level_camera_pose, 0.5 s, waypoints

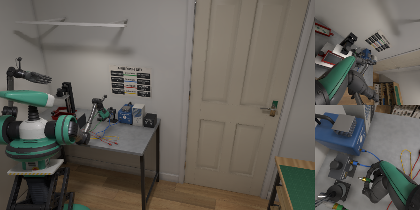R -478 997 1889, -32 74 59, 80 55 -26, 1, tips 18 34 106, 21 56 108, 7 45 63, -10 43 56, -22 42 51. L -824 549 1650, 96 15 -24, -15 -43 -89, 96, tips 15 12 123, 21 -106 124, 4 -106 125, -13 -107 122, -28 -104 102. Base. Camera 1097, 0 42 91, 100 0 0
R381749722468574559580555474001t500500500i500500500m500500500r500500500l500500500 L294637662596515476485457411096t500500500i500500500m500500500r500500500l500500500 B500500500

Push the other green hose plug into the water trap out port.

R381751728465573559579556477000t501510495i500490495r500499500l501500500
